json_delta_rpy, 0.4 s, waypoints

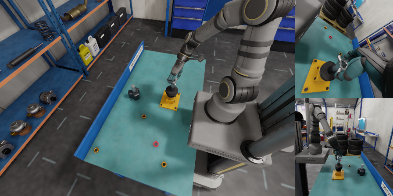R 303 -128 191, 1 0 -100, 49 87 0, 42, tips 12 13 104, 18 67 105, 3 68 105. Base. Camera 266 417 747, 21 -55 -81, -95 -31 -4

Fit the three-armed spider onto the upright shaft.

{"arm": {"position": {"x": -0.4, "y": 0.2, "z": -11.5}, "rotation": {"roll": -0.3, "pitch": 0.2, "yaw": -1.0}, "grip": 0.34, "thumb": {"thumb_x": 3.5, "thumb_y": 33.1, "thumb_z": -10.2}, "index": {"index_x": -1.0, "index_y": -21.9, "index_z": -5.0}, "middle": {"middle_x": 0.9, "middle_y": -11.4, "middle_z": -2.9}}, "base": {"forward": 0.4, "left": 0.0, "turn_left": 0.0}}
